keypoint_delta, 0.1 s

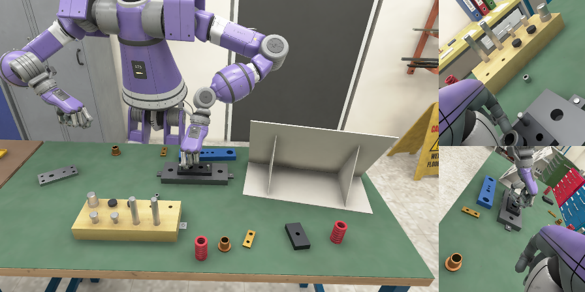R -448 489 832, 0 100 0, 96 0 -26, 26, tips 16 18 107, 16 75 108, 6 43 75, -10 40 66. L -79 586 776, 0 100 0, 26 0 96, 8, tips 18 -30 107, 18 -62 108, 6 -44 63, -10 -43 56. Base. Camera 632, 2 55 84, 100 -3 0

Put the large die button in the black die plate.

R500500500504500499495500501t500500500i500500500m500500500r500500500 L500500500498500492503500508t500494498i501508496m500500500r500500500
